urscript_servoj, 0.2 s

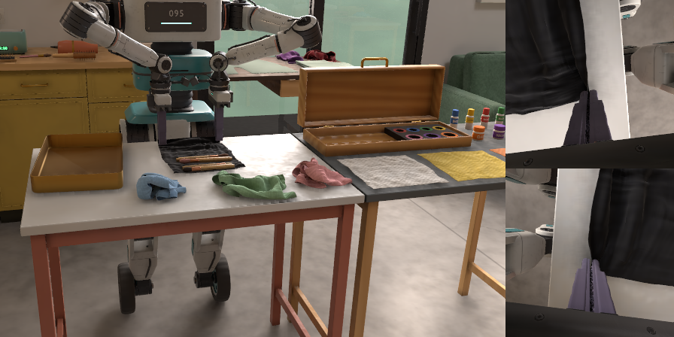R joints 95 15 -125 131 -109 62 28, 244 -68 21, 0 1 -100, 100 2 0, 2. L joints 87 33 -120 138 64 -71 20, 239 127 23, 0 0 -100, -100 -1 0, 2. Torso joints 387. Base. Camera 2111 -300 618, -90 27 -35, 27 96 3
servoj([1.6608, 0.2692, -2.1759, 2.2815, -1.9106, 1.0750, 0.4848]) # right
rq_move(252) # right
servoj([1.5182, 0.5815, -2.0998, 2.4065, 1.1130, -1.2451, 0.3552]) # left
rq_move(251) # left
set_torso([0.387])
set_base([0.000, 0.000, 0.0000])

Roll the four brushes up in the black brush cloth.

servoj([1.6546, 0.2694, -2.1813, 2.2799, -1.9210, 1.0737, 0.4881]) # right
rq_move(251) # right
servoj([1.5108, 0.5776, -2.1033, 2.4035, 1.1030, -1.2446, 0.3593]) # left
rq_move(253) # left
set_base([0.000, 0.000, 0.0002])
